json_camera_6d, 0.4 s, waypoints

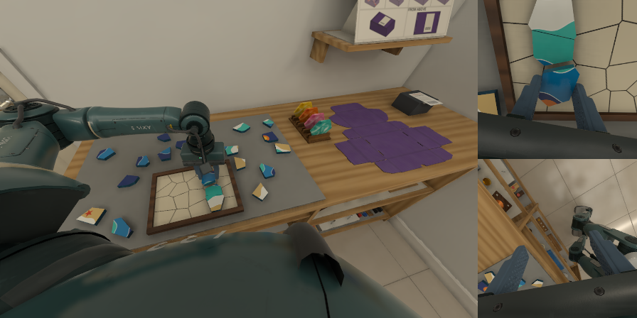R 418 44 159, 0 68 74, -6 74 -68, 80. L -96 50 523, 0 67 74, -100 3 -3, 41. Base. Head 19 48. Camera 484, 0 -67 -74
{"right": {"position": [0.418, 0.044, 0.159], "rotation": [0.998, 0.047, -0.037, -0.060, 0.735, -0.675], "gripper": 0.080}, "left": {"position": [-0.096, 0.050, 0.523], "rotation": [0.042, 0.741, -0.670, -0.999, 0.032, -0.026], "gripper": 0.041}, "base": [0.000, 0.000, 0.000], "head": [0.335, 0.839]}

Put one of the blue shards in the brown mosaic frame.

{"right": {"position": [0.418, 0.044, 0.159], "rotation": [0.998, 0.047, -0.038, -0.060, 0.735, -0.675], "gripper": 0.080}, "left": {"position": [-0.096, 0.052, 0.526], "rotation": [0.041, 0.741, -0.671, -0.999, 0.031, -0.027], "gripper": 0.033}, "base": [0.000, 0.000, 0.000], "head": [0.334, 0.838]}
